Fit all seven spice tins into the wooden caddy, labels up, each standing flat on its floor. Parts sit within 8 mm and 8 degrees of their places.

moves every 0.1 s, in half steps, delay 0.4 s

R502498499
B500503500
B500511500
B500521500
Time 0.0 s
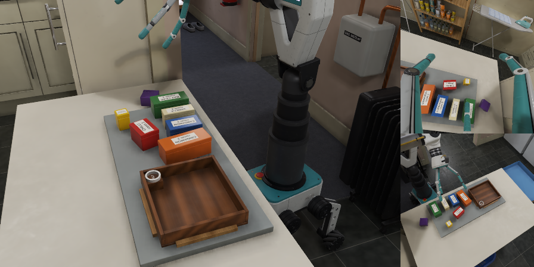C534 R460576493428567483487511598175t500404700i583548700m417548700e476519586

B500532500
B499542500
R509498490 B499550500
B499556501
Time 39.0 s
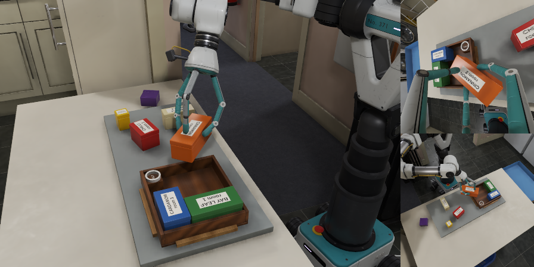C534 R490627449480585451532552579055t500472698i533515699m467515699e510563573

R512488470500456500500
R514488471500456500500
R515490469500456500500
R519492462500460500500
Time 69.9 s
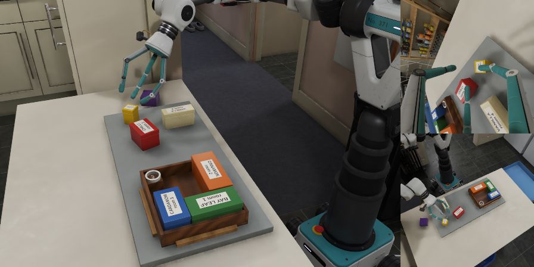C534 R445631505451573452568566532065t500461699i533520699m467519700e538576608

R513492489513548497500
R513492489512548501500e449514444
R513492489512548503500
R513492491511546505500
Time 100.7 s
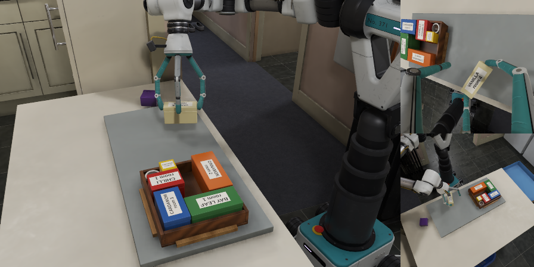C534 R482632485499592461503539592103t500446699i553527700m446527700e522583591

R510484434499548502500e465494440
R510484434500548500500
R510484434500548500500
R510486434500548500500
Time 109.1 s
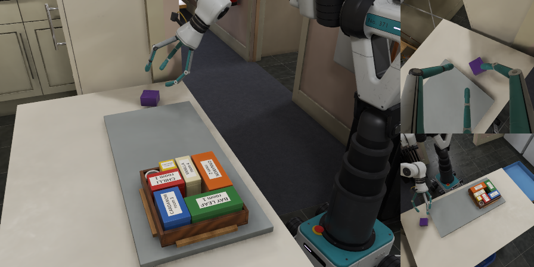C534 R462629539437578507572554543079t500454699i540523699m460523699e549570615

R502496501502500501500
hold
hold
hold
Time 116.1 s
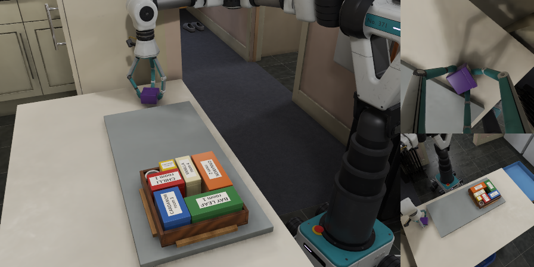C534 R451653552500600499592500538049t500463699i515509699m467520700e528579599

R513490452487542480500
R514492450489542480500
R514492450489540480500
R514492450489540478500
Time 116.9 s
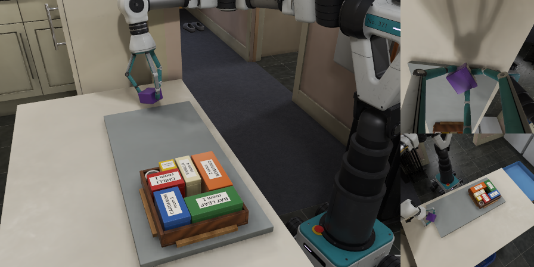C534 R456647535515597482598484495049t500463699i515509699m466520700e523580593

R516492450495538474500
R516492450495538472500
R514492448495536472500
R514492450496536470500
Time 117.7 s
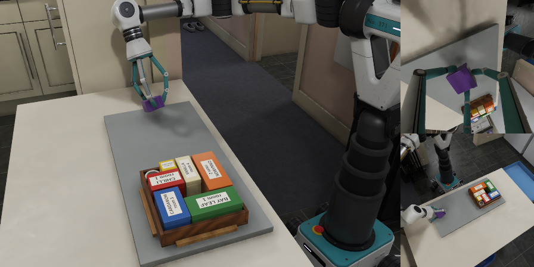C534 R461644516531587462576453455049t500463699i515509699m466519700e518584586

R516494450499532466500
R516494450499532465500
R514494450501530465500
R514494450502530463500
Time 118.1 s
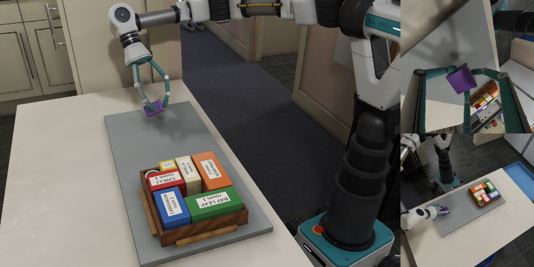C534 R464643507538580453554440442049t500463699i514509699m466519700e516587582

R516494448502528463500
R516496450502528461500
R516494448502526461500
R514494448505526460500i495496498m512491497
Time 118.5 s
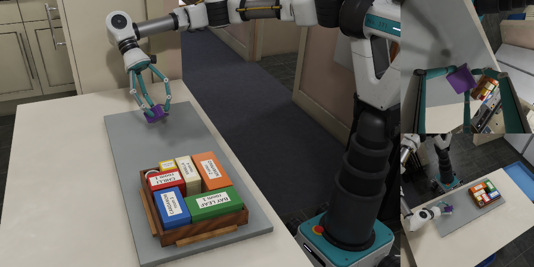C534 R466642498545571445528431433049t500463699i514509699m466519700e514590579

R516494448505524460500
R516494448505522460500
R516494450505522460500
R516496448505520458500
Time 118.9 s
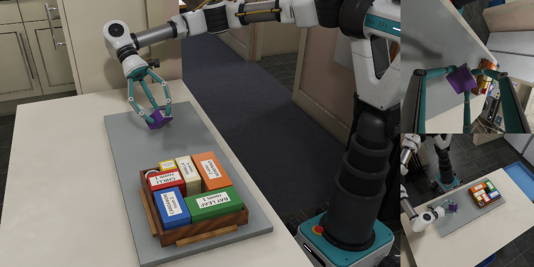C534 R469641489550561439500429430049t500463699i514509699m466519700e513594574

R516496450505520458500e492518469
R516496450505518460500e492520469
R515500454506514464500
R515512454504510472500
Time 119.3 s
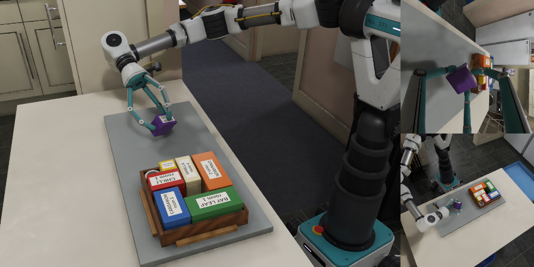C534 R471639479555550433473435429049t500463699i515509699m466519699e511597570

R514520458503508480500
R513522466
R510516478
hold
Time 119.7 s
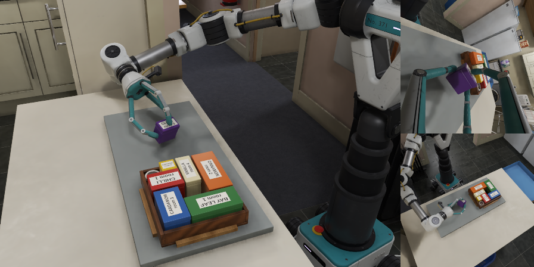C534 R474639470559538428451447431049t500463699i515509699m466519699e510601565

R504502495500500500500
Rt500509498i495498499
hold
hold
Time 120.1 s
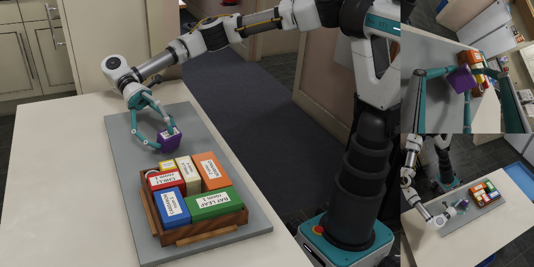C534 R475642465559534427444453432049t500463699i515509699m466519699e510604562

hold
hold
R504496501
hold
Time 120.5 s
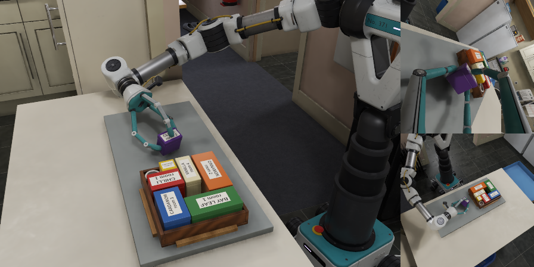C534 R475643464559534427444453432049t500463699i515509699m466519699e510604561

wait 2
R504506501
R504516501502500501500
R504520501
R502516501
hold
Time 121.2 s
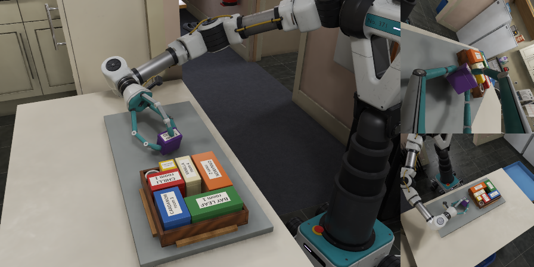C534 R475643464559534427444453432050t500463699i515509699m466519699e510604561

hold
R502498499
hold
hold
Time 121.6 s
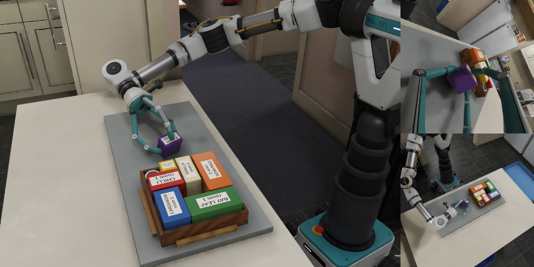C534 R475646464559534427444453432050t500463699i515509699m466519699e510605561

hold
Rt500504500i497498499m505495499
Rt500499500i499500500m500500501
Ri501501500m499500500
R504498499t500499500i502501500m499501500
Rt500498500i502501500m498501500
Rt500497500i502501500m497501500
Rt500491500i511506500m493503500
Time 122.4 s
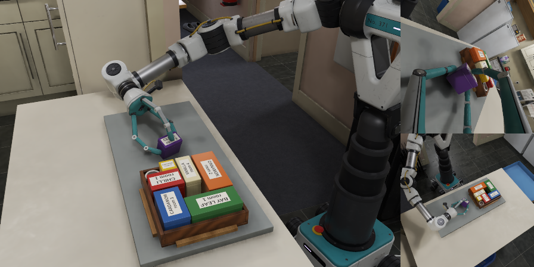C534 R475646464559534427444453432052t500462699i516509699m466521700e510606560

Rt500487500i520511500m489506500
Ri523513500
Rt500495501m496502500
Rt500501501m501499500
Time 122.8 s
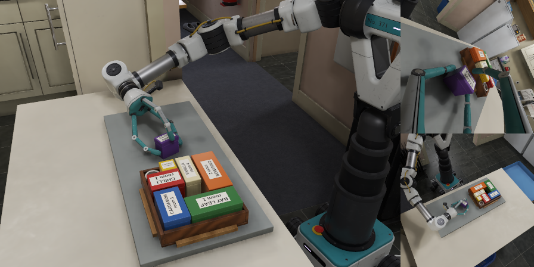C534 R475647464559535427444453432057t500459699i518511700m464522700e510606560

Rt500503500m503498500
hold
hold
hold
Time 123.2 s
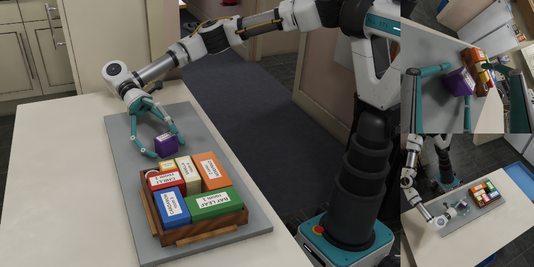C534 R475647464559535427444453432089t500447699i541524700m454527700e510606560

hold
R502476499
R504452499
R504420499499500504500
R506408502497498510500
R504424501494496523500
R506454502492492535500
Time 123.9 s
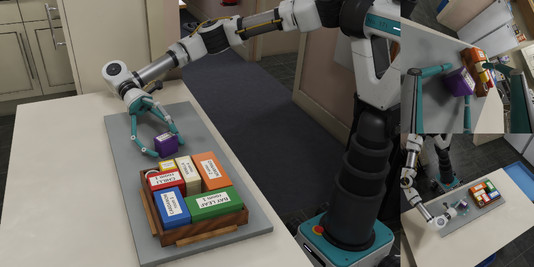C534 R475646464559535427444453432087t500450699i543525700m457525700e510605561

R508478502490490543500
R508488500490490545500
R508492502490488545500
R508492502492488545500
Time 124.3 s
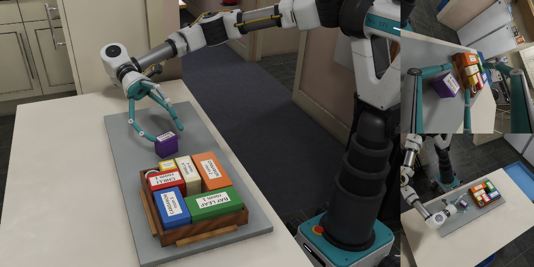C534 R475633464558537427447449432087t500450699i543525700m457525700e510599565

R508492502492486545500
R508492500494486546500
R508492500494484544500
R508492500494484544500
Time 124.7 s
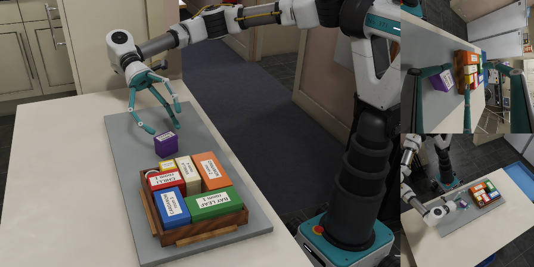C534 R476631465551547428467433433087t500450699i543525700m457525700e511596570

R508492500494484544500
R508492502496482545500
R508492502498482545500
R508492500498480543500
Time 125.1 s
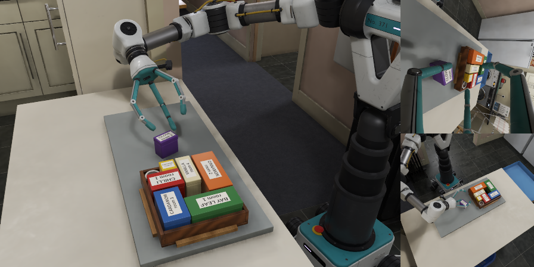C534 R476630465543557430493425435087t500450699i543525700m457525700e513593575

R508492500498480543500
R508492500498480543500
R508492500500480544500
R508492502501478542500
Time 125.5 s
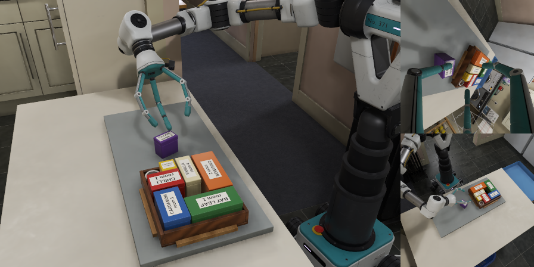C534 R476630465534565432520424438087t500450699i543525700m457525700e514591579

R508492500503478542500
R508494500503478542500
R508494500503478542500
R508494500505476541500
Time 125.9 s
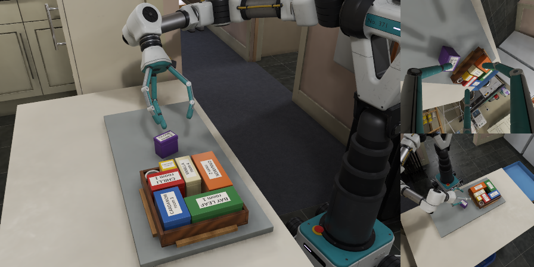C534 R476630466525571435543431442087t500450699i543525700m457525700e516589582

R508494500508476539500
R509494498508476539500
R510494501508476539500
R510494501508474539500
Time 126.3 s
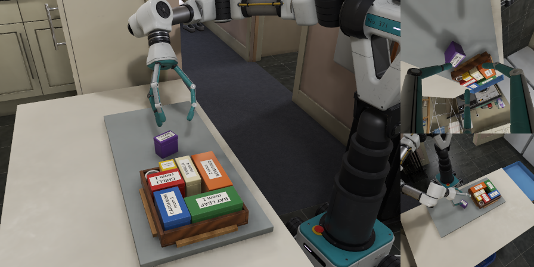C534 R477629466513578438569448449087t500450699i543525700m457525700e517586584

R508494500510474540500
R508494500510474540500
R508494500512474539500
R510494501513474537500
